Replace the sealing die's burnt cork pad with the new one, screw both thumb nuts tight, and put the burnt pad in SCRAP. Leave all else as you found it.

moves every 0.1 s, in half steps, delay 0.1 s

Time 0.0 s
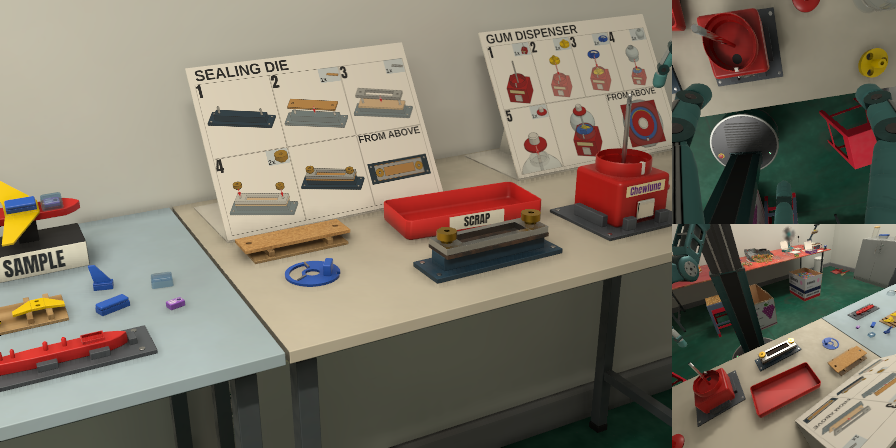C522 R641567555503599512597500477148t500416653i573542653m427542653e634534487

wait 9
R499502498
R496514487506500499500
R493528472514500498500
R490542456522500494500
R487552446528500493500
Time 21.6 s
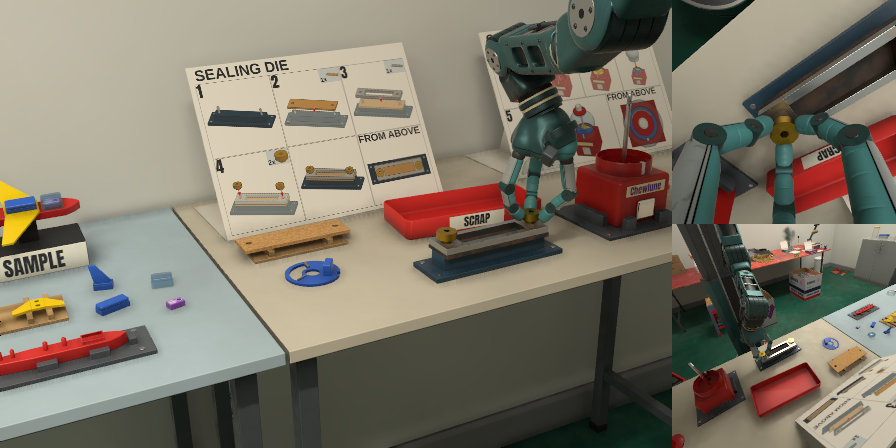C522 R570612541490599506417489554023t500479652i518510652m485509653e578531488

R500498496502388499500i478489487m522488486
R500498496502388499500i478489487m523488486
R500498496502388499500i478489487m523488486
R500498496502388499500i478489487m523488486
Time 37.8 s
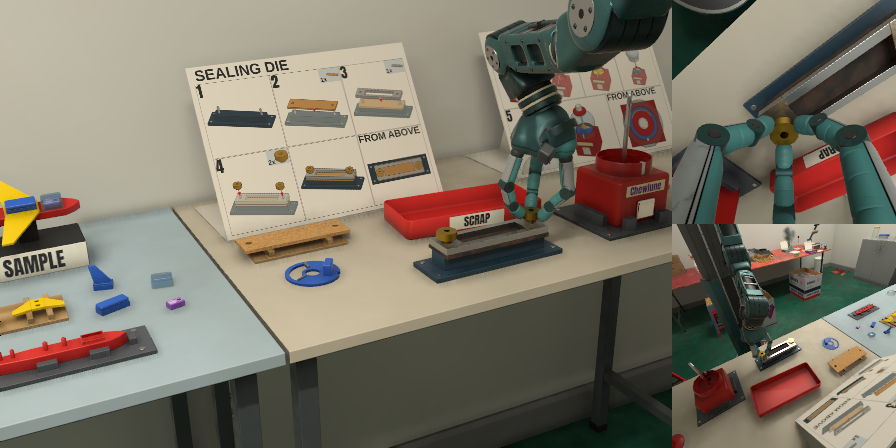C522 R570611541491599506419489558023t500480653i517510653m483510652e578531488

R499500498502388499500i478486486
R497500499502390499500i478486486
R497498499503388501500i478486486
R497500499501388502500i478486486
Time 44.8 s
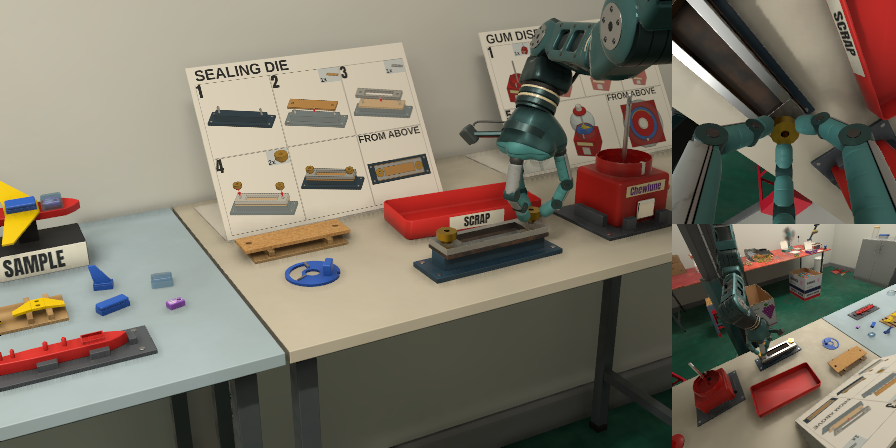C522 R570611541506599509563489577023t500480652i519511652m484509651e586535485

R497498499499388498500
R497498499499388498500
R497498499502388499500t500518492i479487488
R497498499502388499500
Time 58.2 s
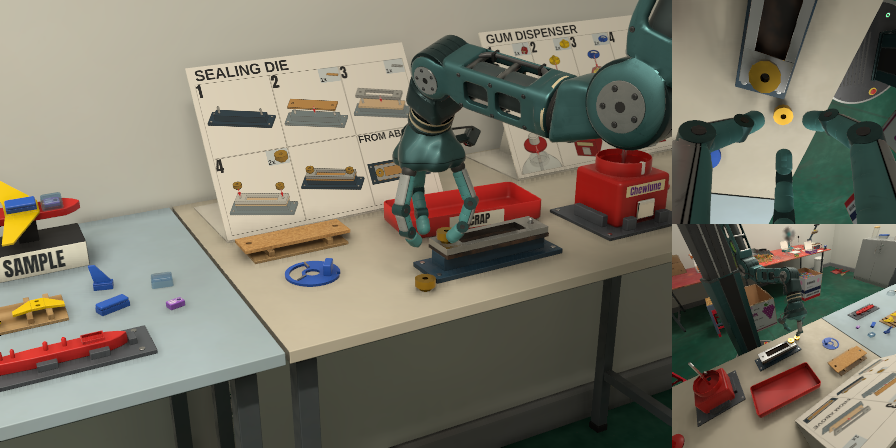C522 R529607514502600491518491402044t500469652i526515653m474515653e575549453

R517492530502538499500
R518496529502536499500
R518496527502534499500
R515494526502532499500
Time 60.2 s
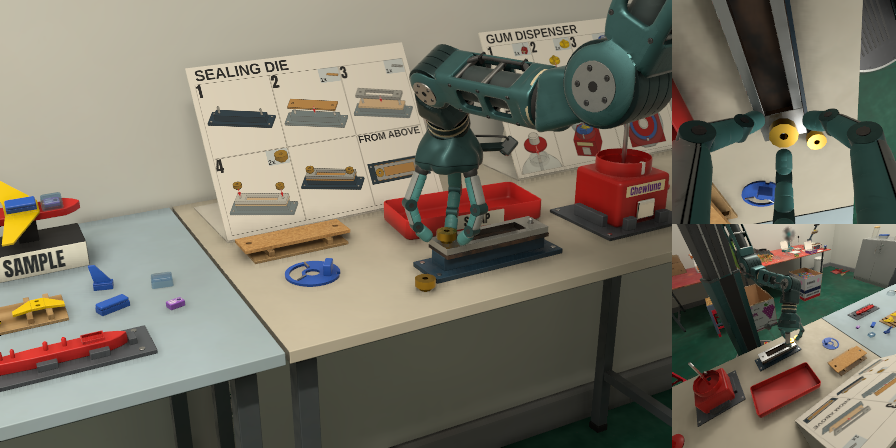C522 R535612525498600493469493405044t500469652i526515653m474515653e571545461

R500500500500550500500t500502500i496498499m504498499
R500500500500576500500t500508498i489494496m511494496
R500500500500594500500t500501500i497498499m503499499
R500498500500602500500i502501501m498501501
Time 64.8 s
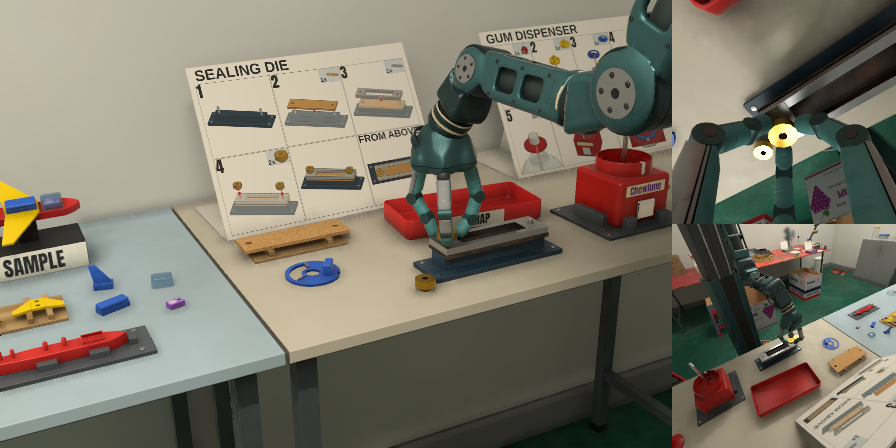C522 R536612525506600496578493438027t500477653i518510653m481511653e578547460

R499500498500442500500t500514494i481489489m517490491
R500500500500408500500t500523489i471483481m525486483
R500500500500392500500t500522489m523487485
R498498501500388500500t500523488i470482479m525486483
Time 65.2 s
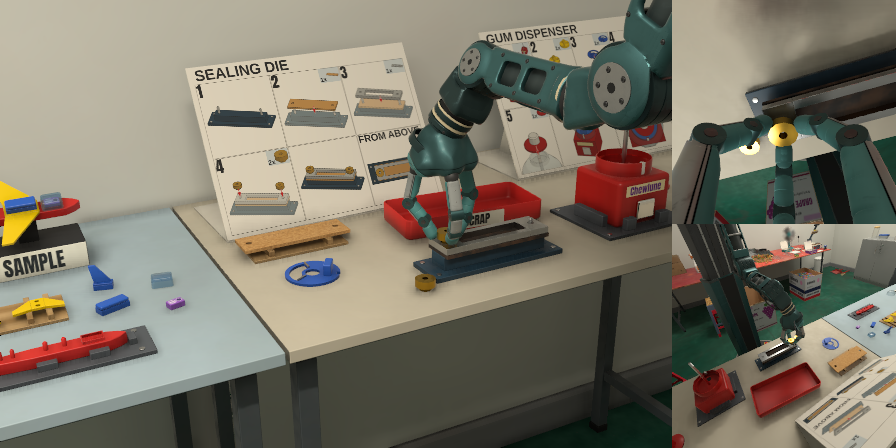C522 R536612525507600498596492474024t500478652i517510653m484509651e578546463

R498498501498388501500
R498498501498390501500
R499498498500390500500
R499498498499388498500
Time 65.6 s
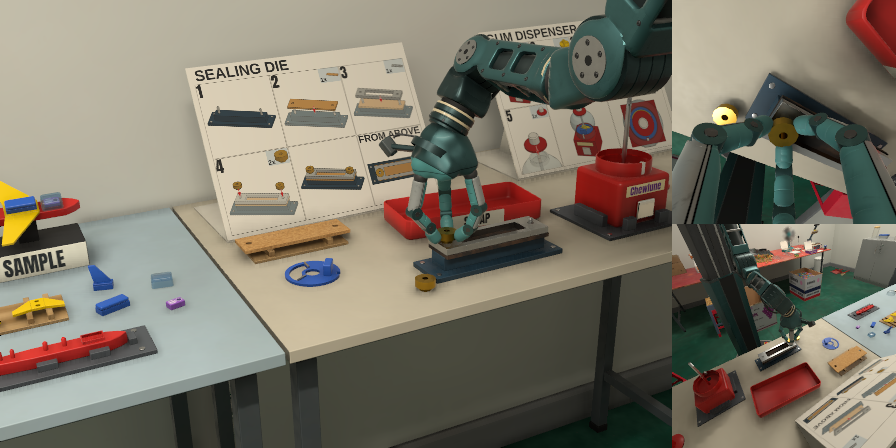C522 R536613525506600504585493552023t500479652i517510652m484509651e574541473

R499498498499388498500
R499498498499388498500
R499498498499388498500
R499498498499388498500
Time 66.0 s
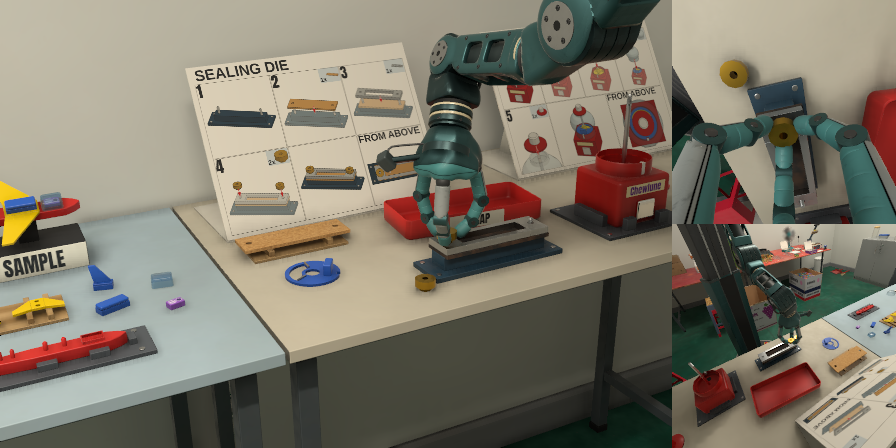C522 R536612526500600508520492598023t500479652i517510652m484509651e567532483

R501498497501390497500
R501498497501388497500i471482479m525486484
R501498497501388497500i471481479m525486484
R501498497501388497500i471481479m525486484
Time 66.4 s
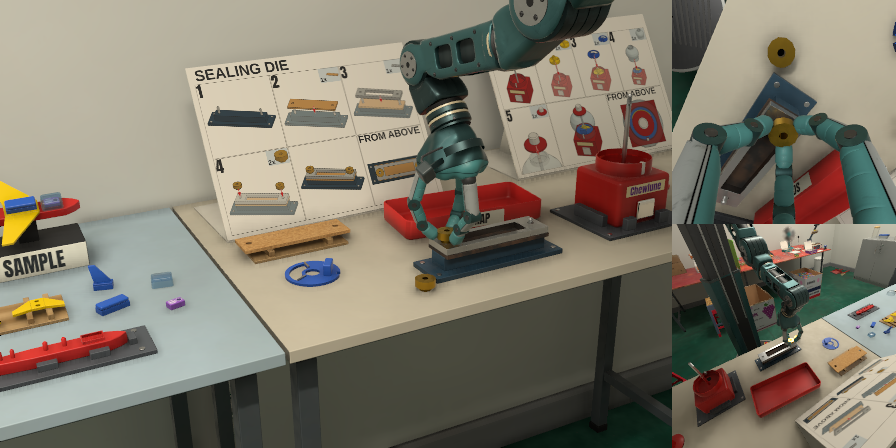C522 R535612526494600505442492581023t500479652i517510652m484509651e560527485

R501498497504388498500i471481479
R502498499504388498500i471481479
R502498499504386498500i471481479
R502498499502388499500i471481479m525486483
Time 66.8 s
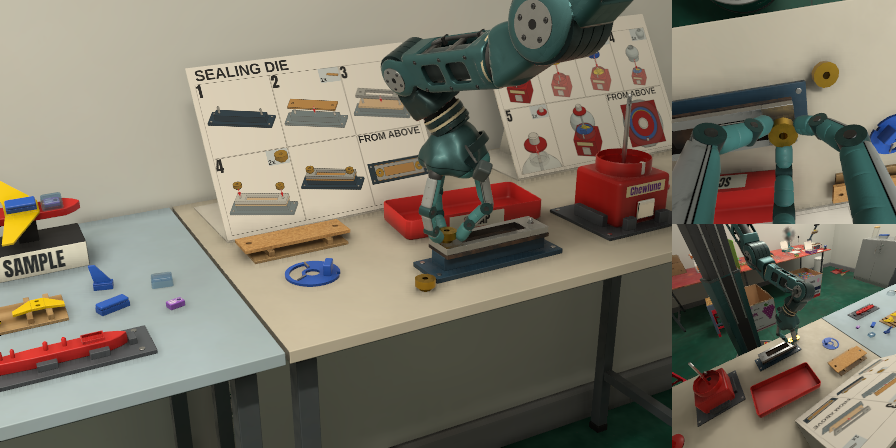C522 R535612526492600500401492513023t500479652i517510652m484509651e560533477

R502498499502388499500i471481479
R502498499503388501500i472481479
R502498499504386500500i472481479
R502498499504386500500i472481479m525486484
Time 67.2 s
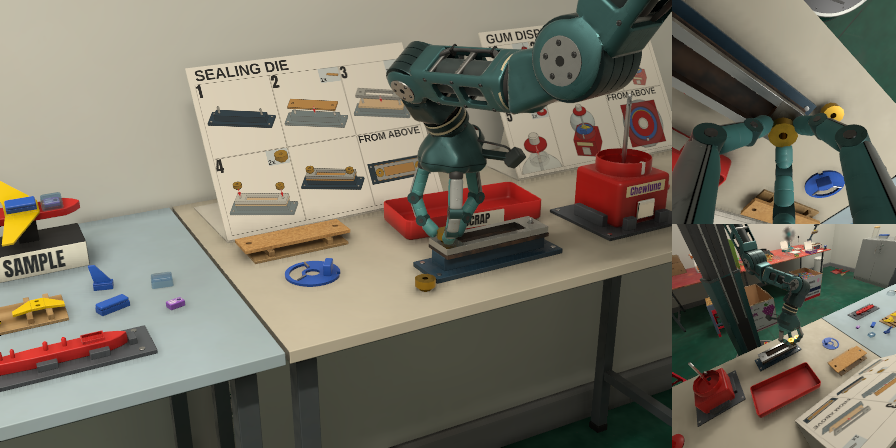C522 R535612525494600494423491437023t500479652i517510652m484509651e566541467

R502498499503388501500i472481479m525486484
R501498502503392501500i472481479m525486484
R501498502503410501500i472481479m525487484
R501498502504436503500i472481479
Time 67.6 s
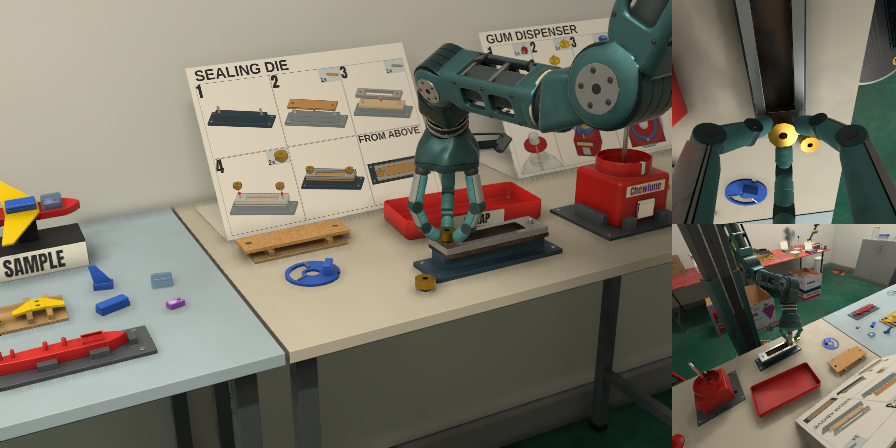C522 R535612525500600492493492401023t500479652i517510652m484509651e573546460

R501498502502466504500t501523488i472480479
R501498502501488502500t501523488i472480479
Rt501520489i475482482m522488486
Rt501516493i480484487m517491491
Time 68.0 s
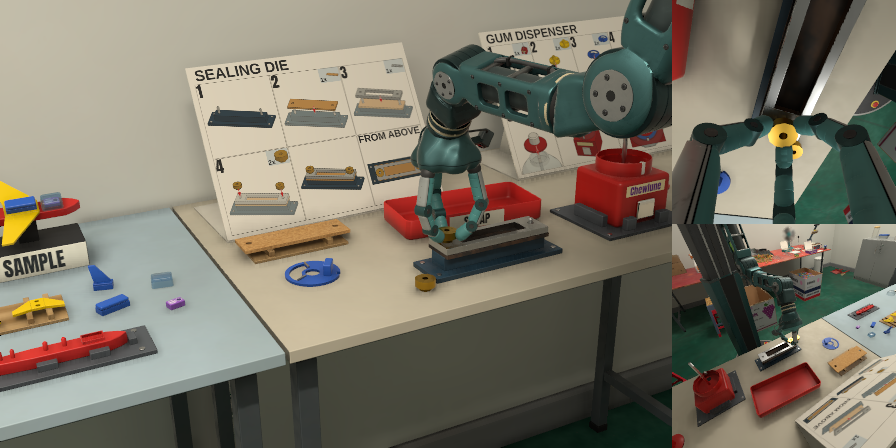C522 R535612525502600493524493403023t500479652i517510652m484509651e576548458

Rt501512495i484488491m513493494
R501498502500504500500t500504498i494496497m505498498
R501498502500508500500t500499500i501500500m500500499
R501500502500518500500m500500499
R501500502500532500500t500499500i501501500m499500500
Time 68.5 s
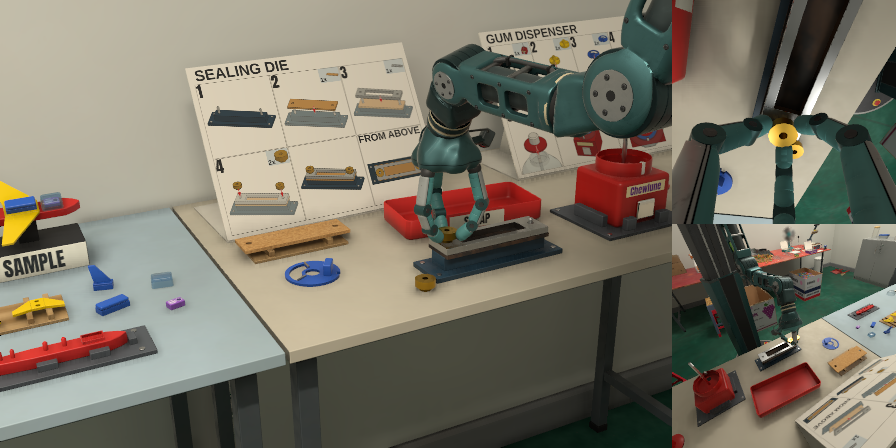C522 R535612525501600493521493402026t500477652i518510653m482510652e576547458

R500500500500564500500t500498500i501501500m499500500
R500500500500594500500t500494500i506503500m496502500
R500500500499606498500m495503500
R500500500499610498500t500497500
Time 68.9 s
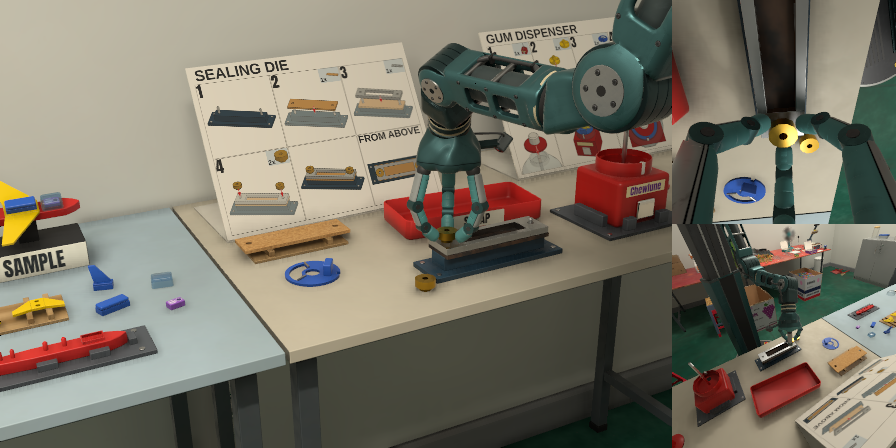C522 R536612525498600493476492403031t500475652i520512653m480512652e572546460

R500500500500610500500
R499500498500610500500
R499500498499610498500i500500499
R500500500499610498500
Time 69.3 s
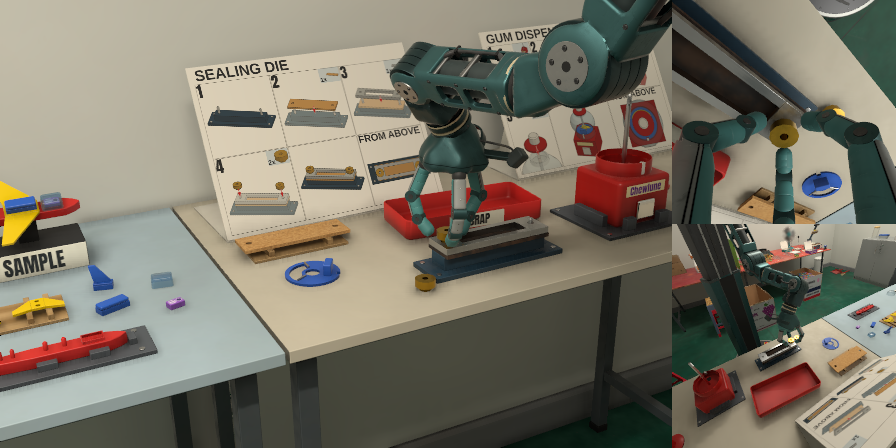C522 R536612525493600497414492450040t500471652i525514653m476514652e565540468

R500500500500610500500
R500498500498610501500
R500498500498610501500
R500498500498610501500
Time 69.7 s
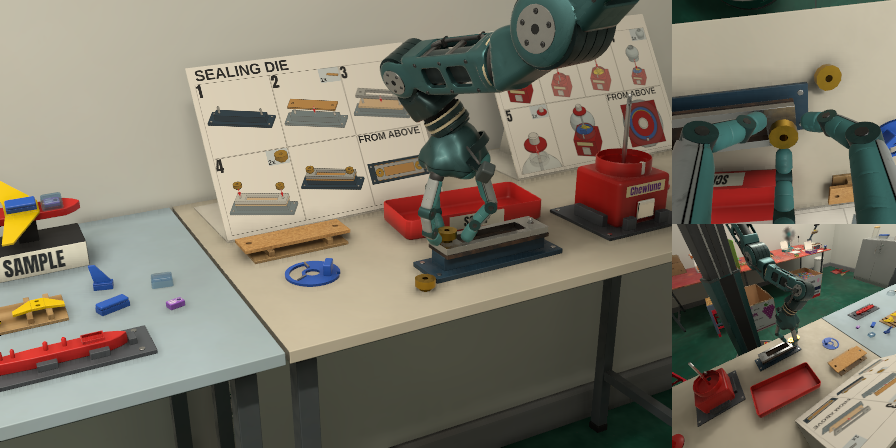C522 R535612525493600503405492529040t500471652i524514652m476514652e560532478

R502500499500610500500
R500500500500610500500
R500500500498608501500
R501500502498608501500
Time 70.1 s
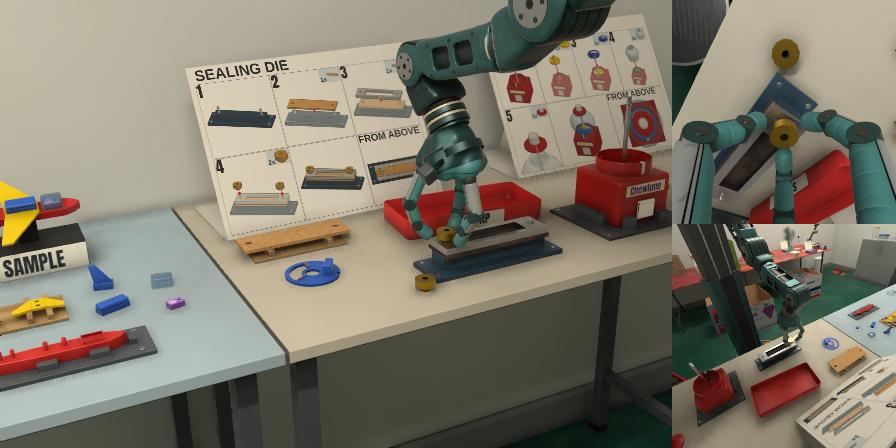C522 R535612525497600507456492589040t500471652i524514652m476514652e561528485

R500500500500610500500
R500500500500610500500
R502500499501610502500
R500500500501610502500
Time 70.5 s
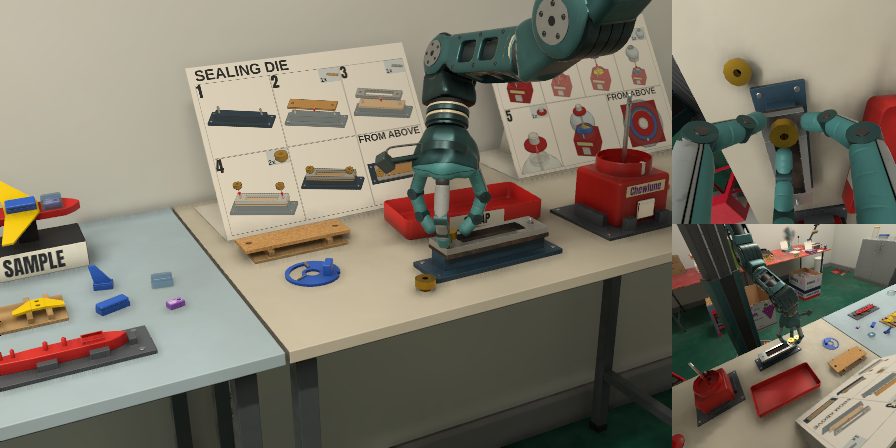C522 R535612525503600507534492594040t500471652i524514652m476514652e568533482

R500500500501608502500
R500500500500608500500
R500500500500610500500
R500500500501610502500
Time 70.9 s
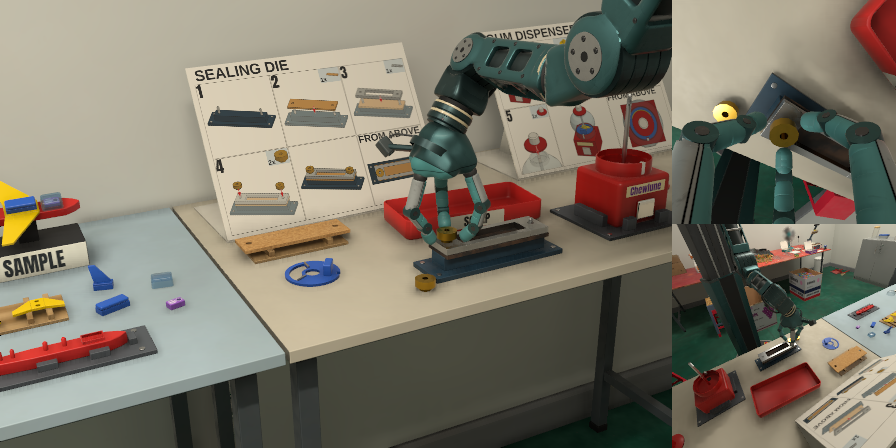C522 R535612525507600503591492540040t500471652i524514652m476514652e575541472

R502502499502610499500
R502502499502606499500
R498500501503588501500
R498500501501564502500
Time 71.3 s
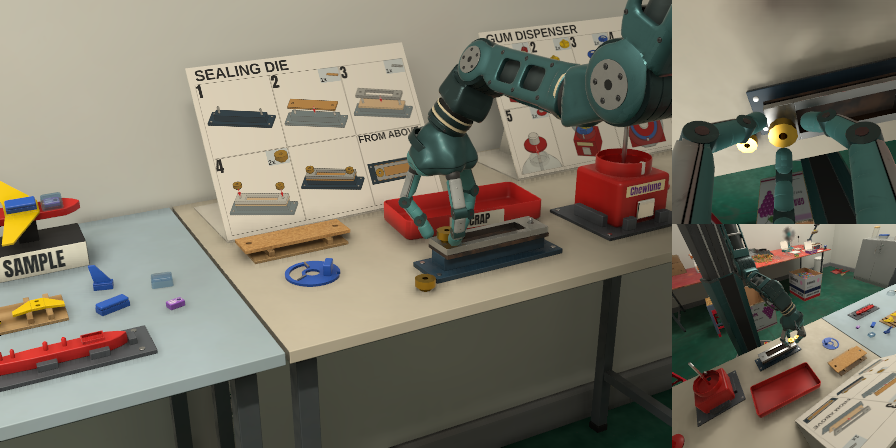C522 R536612525507600497592492461040t500471652i524514652m476514652e578547462

R499500498500534500500
hold
R500500500
R500500500500500500500
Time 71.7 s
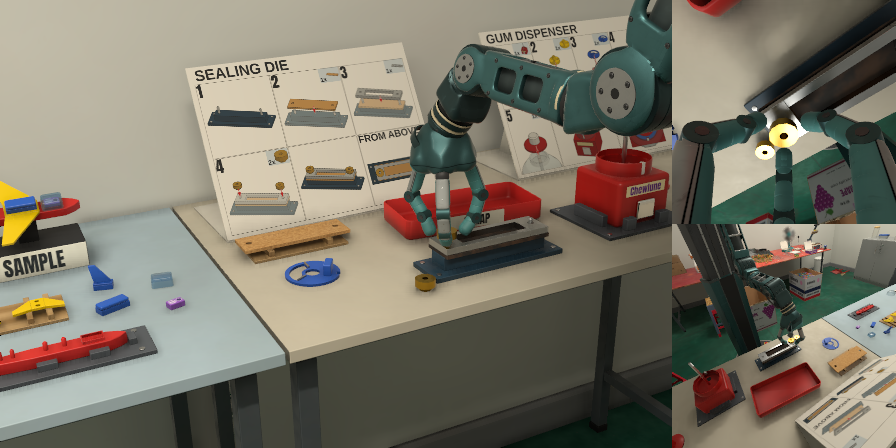C522 R535612525505600495576493436040t500471652i524514652m476514652e578548459

hold
Rt500502500i498499500m502499500
Rt500505500i496498500m504498500
hold
R500500500500498500500t500505500i496498500m504498500
Rt500505500i496498500m504498500
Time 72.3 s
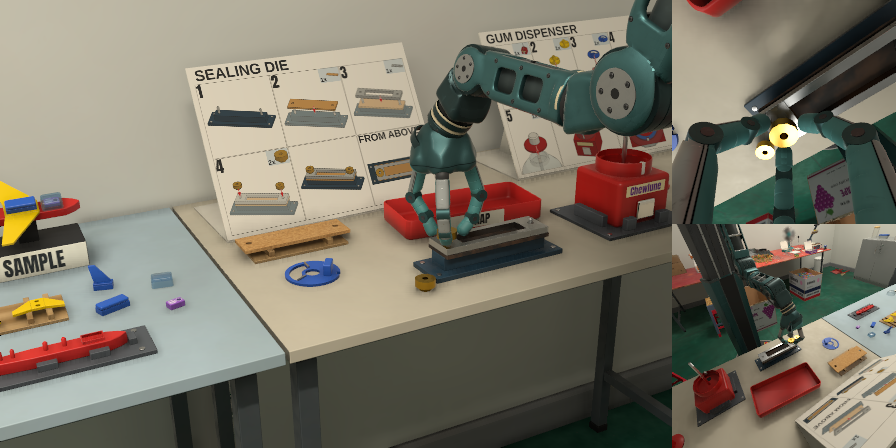C522 R535612525505600495576493436032t500476652i521512652m479512652e578547459

R500500500500496500500t500505500i496498500m504498500
R500500500500494500500t500499500i496498500m504498500
R500500500500488500500t500501499i499499499m501499499
R500500500500476500500t500508497i491495496m509495496
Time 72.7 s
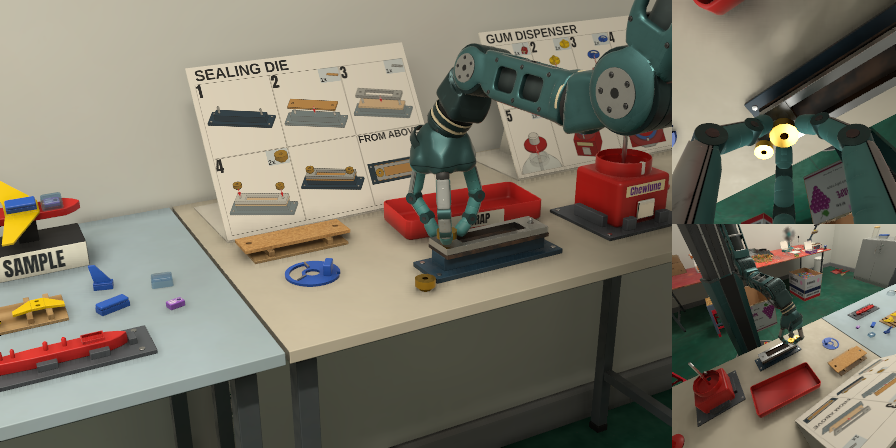C522 R535612525505600495579493439027t500478653i519511653m482511653e578547460

R499502498500442500500t500515494i484490491m516491491
R499500498499408498500t500519491i479488487m521488487
R502500499500392500500m520488488
R502500499498388501500t500517492
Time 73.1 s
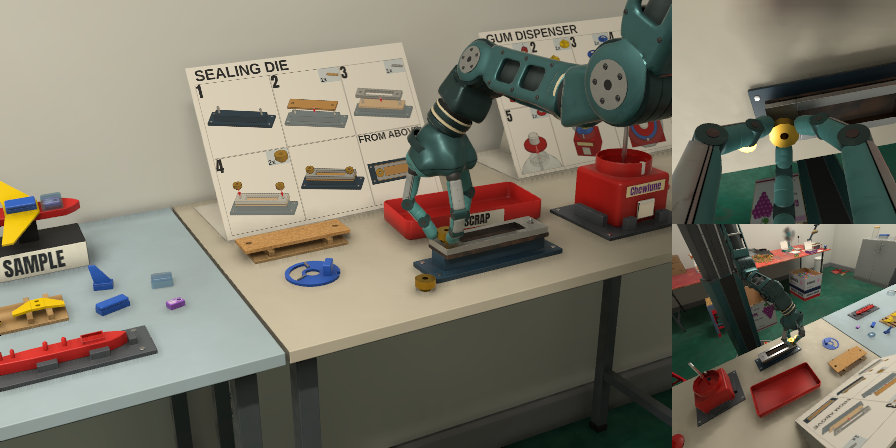C522 R535612525508600499598492484023t500480652i518510652m483510652e578546463

R502498499500388500500
R500498500500390500500i480488489
R500498500500390500500
R500498500499388498500
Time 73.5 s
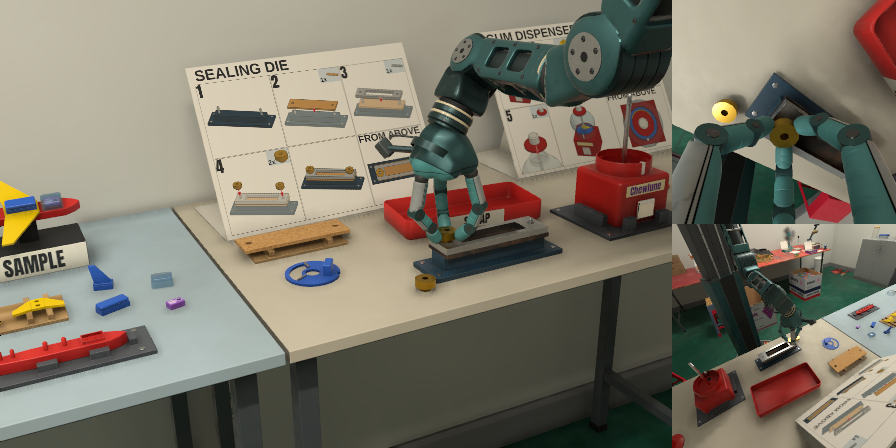C522 R535612525506600505579492561023t500480652i517510652m483510652e574541473

R500498500499388498500
R500498500499390498500
R500498500498390501500
R500498500500390500500
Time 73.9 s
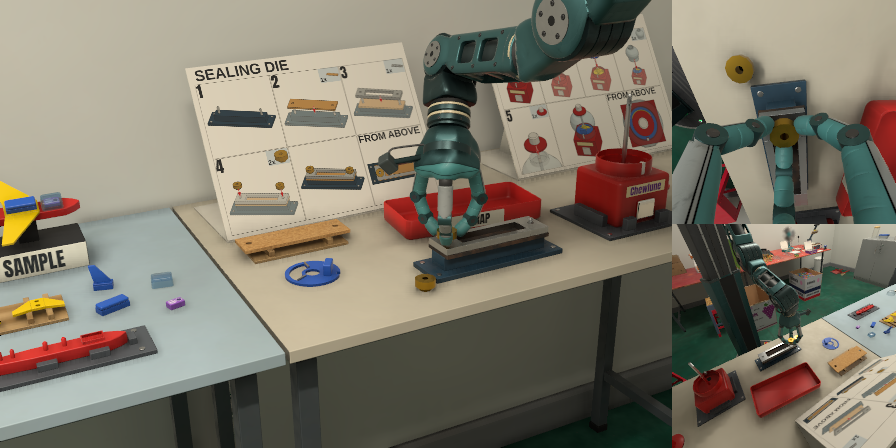C522 R536612525501600508509492599023t500480652i517510652m483510652e567532483

R500498500500388500500
R500498500499388498500
R500500500500390500500
R500498500502390499500
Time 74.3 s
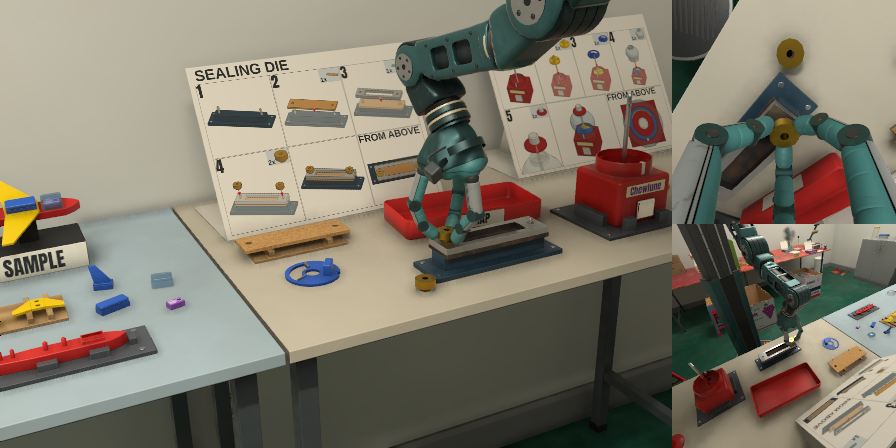C522 R536612525495600505434493574023t500480652i517510652m483510652e560527485

R500498500502388499500
R500500500502390499500
R499500498500390500500i480487488
R499498498500388500500
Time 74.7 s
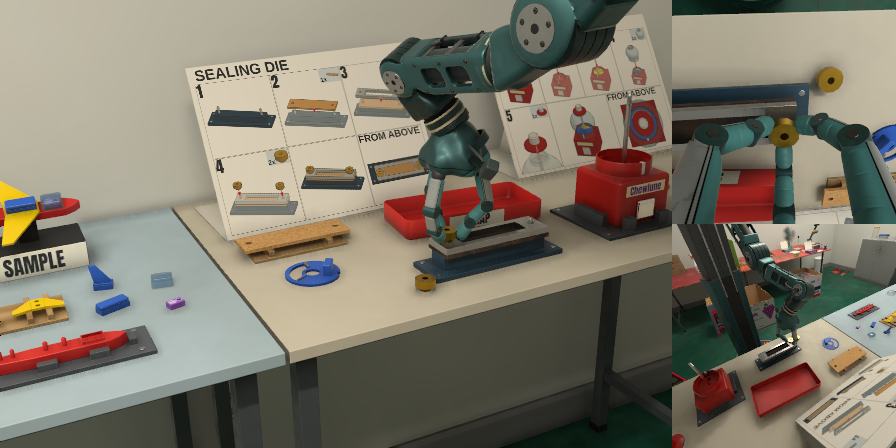C522 R536612526493600500400493503023t500480652i517510652m483510652e560533477

R500500500501388502500
R499500498503390501500
R499498498503388501500
R499500498501388502500
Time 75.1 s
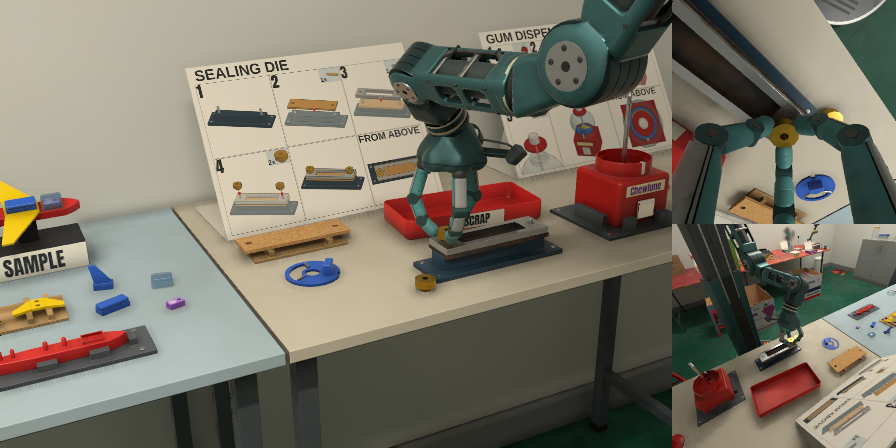C522 R535612526496600494430493429023t500480652i517510652m483510652e566541467

R499500498499388503500i481487488m519488489
R499498498501394502500i481487488
R500498500502412504500i481487488
R500498500502434504500i481487488
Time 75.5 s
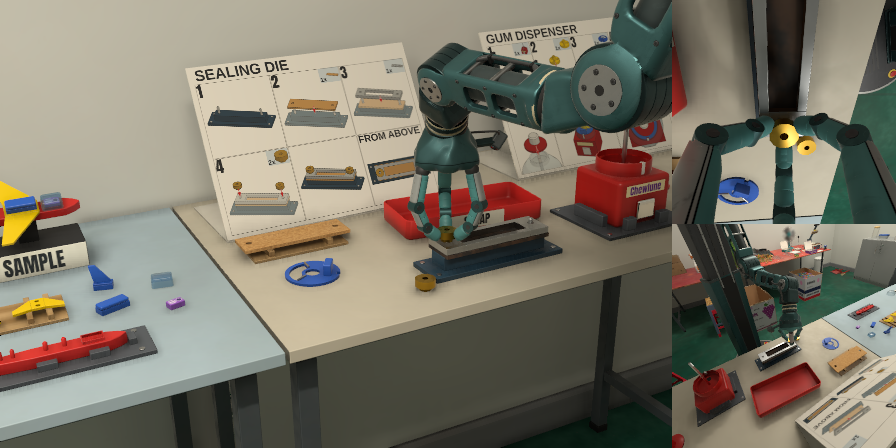C522 R535612526502600493502493400023t500480652i517510652m483510652e573546460

R500498500501466502500i481487488m519488489
R500498500499488503500i481487488m519488489
Ri481487488m519488489
Ri481487488m519488489
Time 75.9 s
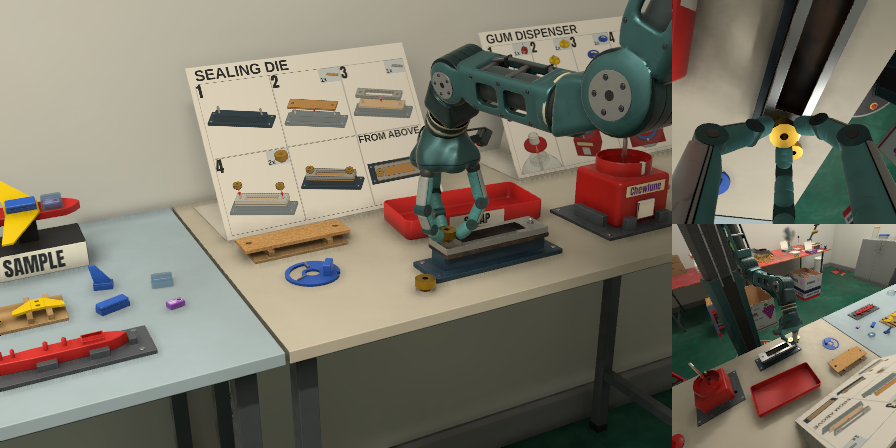C522 R535612526502600493524493403023t500480652i517510652m483510652e576547458

Rt500513494i485490491m515491492
R500500500500504500500t500504499i495496498m505497498
R500500500500510500500t500499500i501500500m499500500
R500500500500520500500t500499500
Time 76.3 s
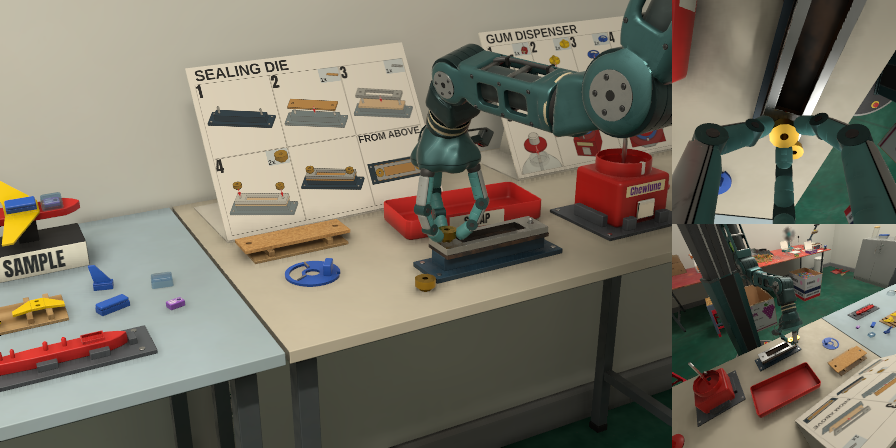C522 R535612526502600493522493403024t500479652i518510652m482510652e576547458

R500502500500534500500t500498500i501501500m499501500
R502502499498564501500t500498500i502501500m499501500
R501500497498592501500t500494500i505503500m495503500
R500500500500606500500t500494500i505503500m494503500
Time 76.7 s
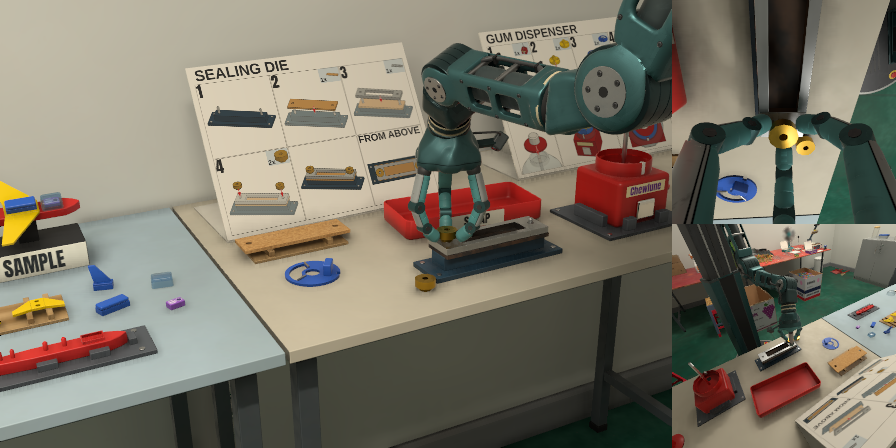C522 R536612525499600492486492401030t500476653i520511652m480512653e574547459

R498500501502610499500t500496500
R500500500499612498500m498501500
R500498500499610498500
R498498501499608498500
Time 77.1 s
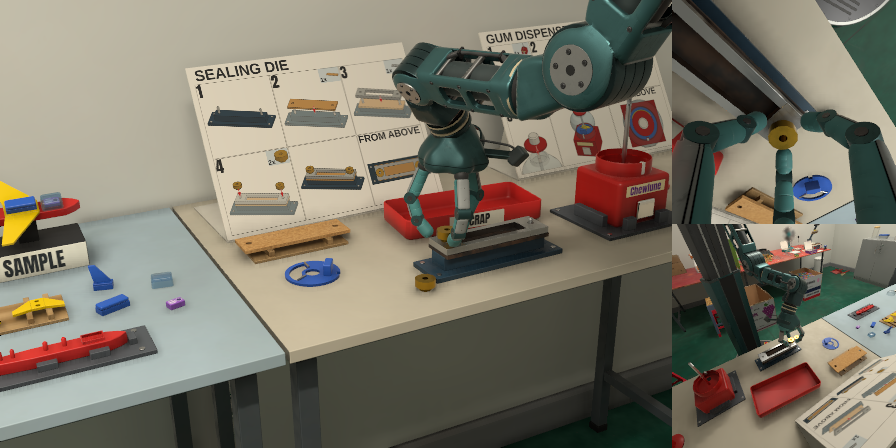C522 R536612525494600496419492442040t500471653i524514652m475514652e567542466

R500500500500608500500
R500500500500610500500
R500498500500610500500
R500498500498610501500
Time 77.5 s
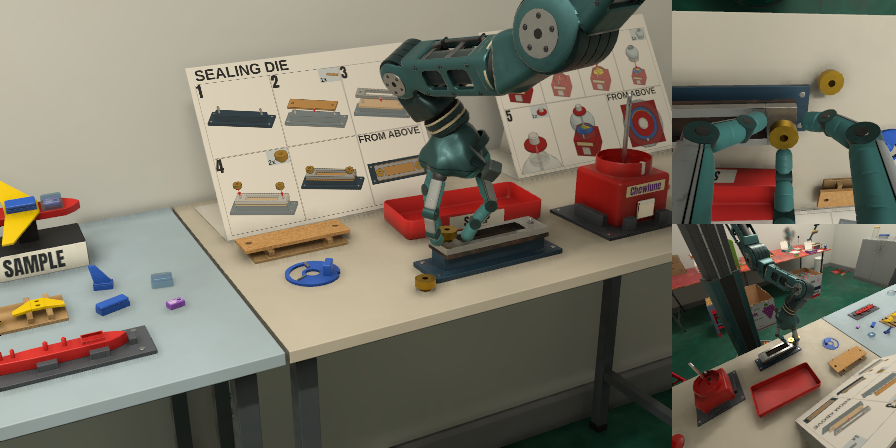C522 R535612525493600502402492519040t500471653i524514652m475514652e560534476

R500500500498610501500
R500500500498610501500
R500498500500610500500
R500498500500610500500
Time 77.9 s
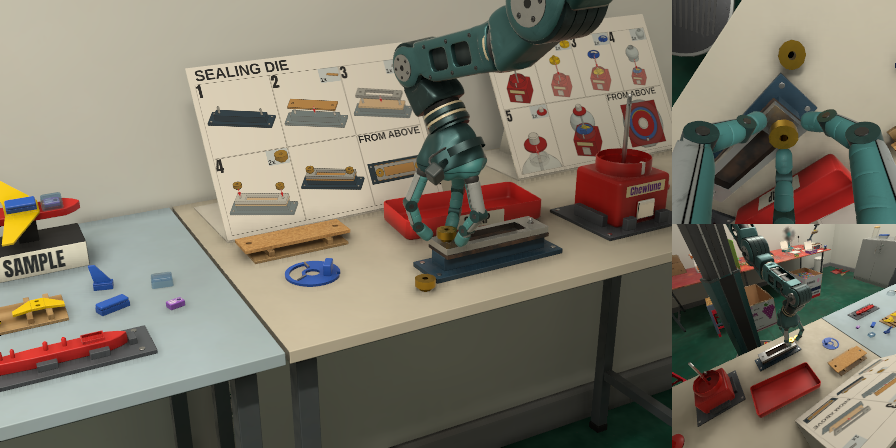C522 R535612525496600506447493584040t500471653i524514652m475514652e560527484

R500500500500610500500
R500502500498610501500
R500500500499610503500
R501500502501610502500
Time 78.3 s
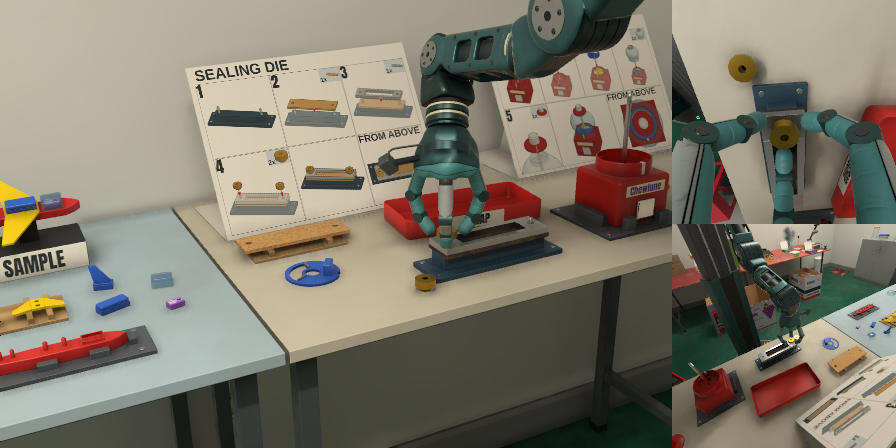C522 R535612525502600507525493597040t500471653i524514652m475514652e566531484

R500500500500610500500
R500500500500608500500
R502500499501610502500
R502502499503610501500
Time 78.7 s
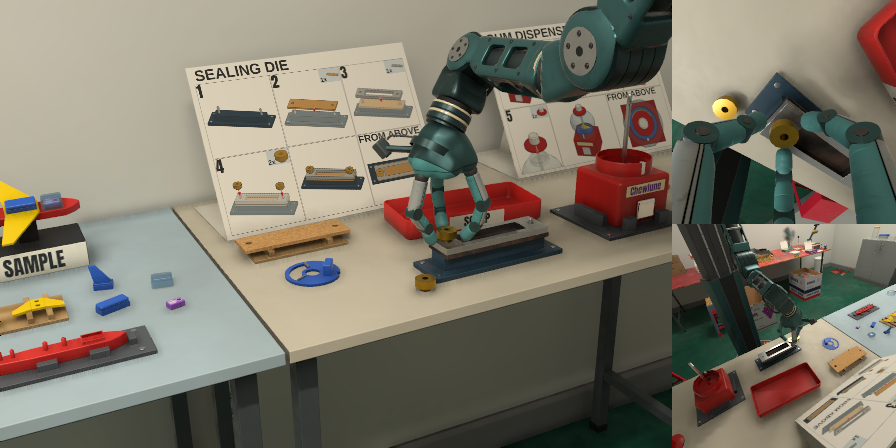C522 R535612525507600503587493549040t500471653i524514652m475514652e573539475

R500502500500610500500
R500500500500610500500
R500500500502606499500
R500500500502588499500
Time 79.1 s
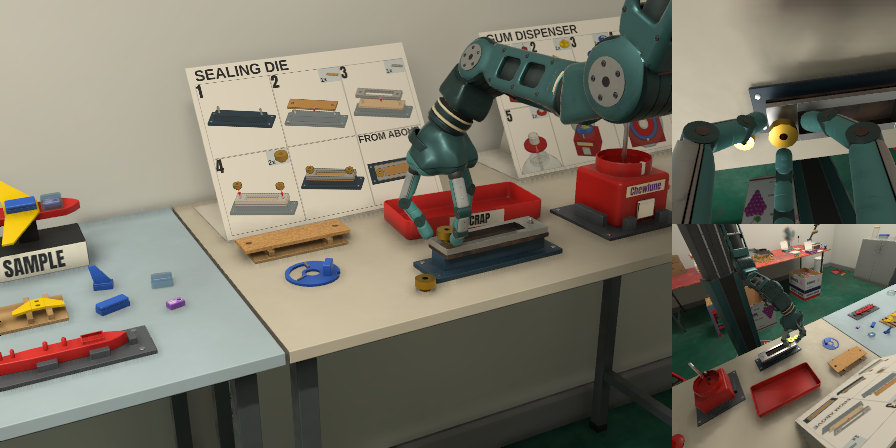C522 R536612525507600497595492470040t500471653i524514652m475514652e578546464

R498500501503564501500
R500500500501534502500
R500500500500512500500
R500500500
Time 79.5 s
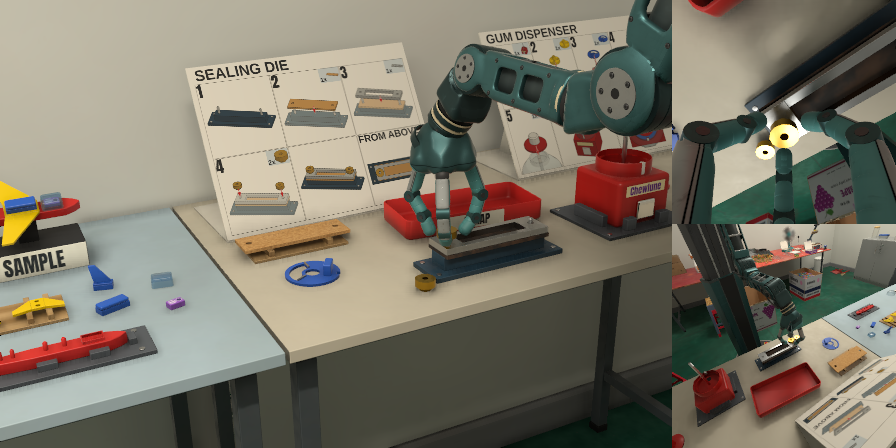C522 R535612526505600495576493435040t500471653i524514652m475514652e578547459

hold
Rt500503500i498499500m502499500
Rt500505500i496498500m504497500
R502500499500498500500t500505500
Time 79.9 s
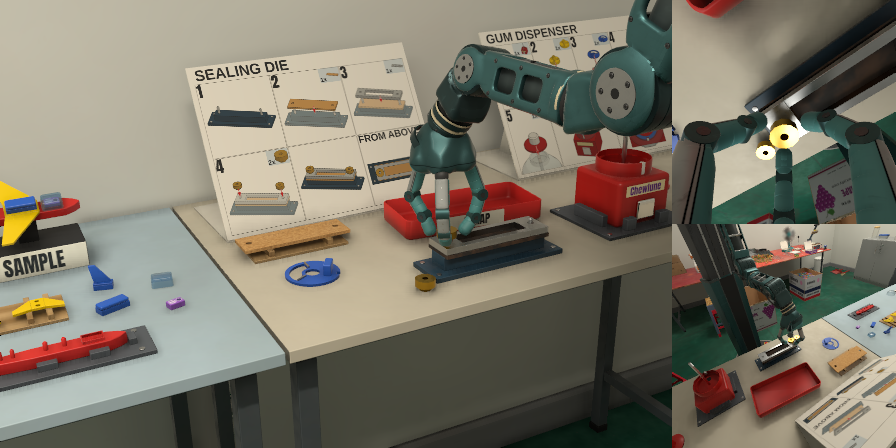C522 R535612526505600495576493435038t500473653i524514652m476514652e578547459

Rt500505500i496498500m504497500
R500500500500498500500t500505500i496498500m504497500
R499500498500496500500t500503500i496498500m504497500
R499500498500494500500t500500499i496498500m505497500
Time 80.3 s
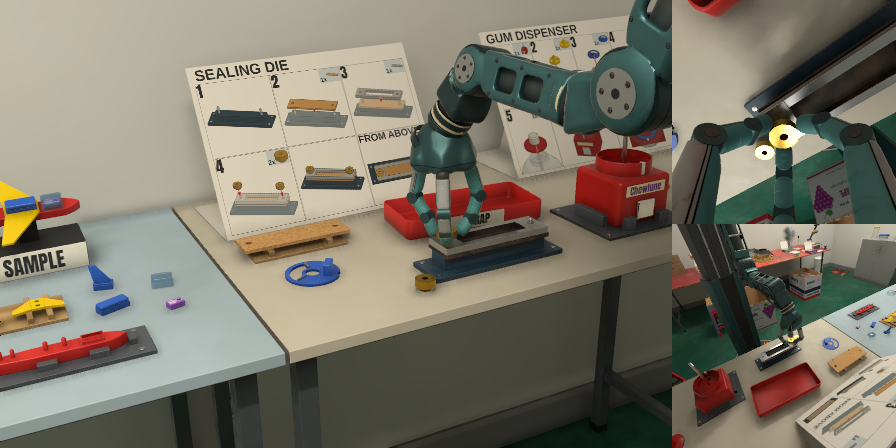C522 R535612526505600496577493436028t500478653i519511652m481511653e578548459

R500500500500488500500t500504498i496498498m504498498
R500500500500476500500t500512495i488493494m512493494
R500500500499442498500t500518492i481489488m519489488
R501500497499408498500t500519491i479487487m521488487
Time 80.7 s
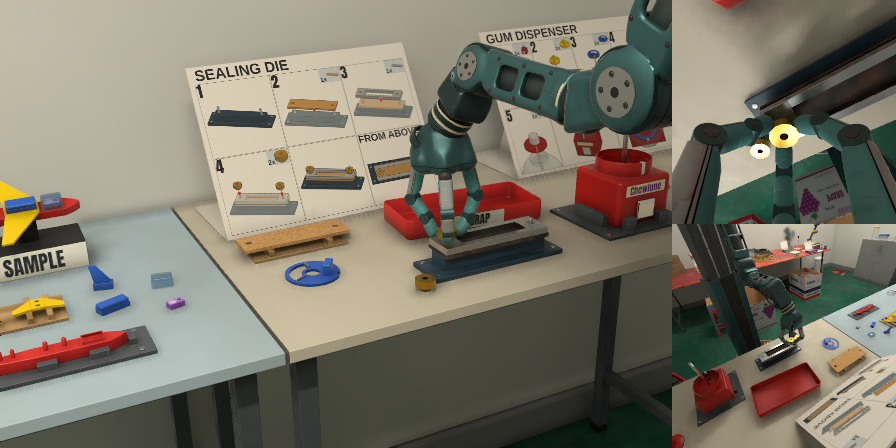C522 R535612525506600497586493449025t500479652i518510652m483510652e578547460

R501500497500392500500
R502500499498388501500t500518492i480488488
R502498499498388501500i480488488
R502498499498388501500i480488488
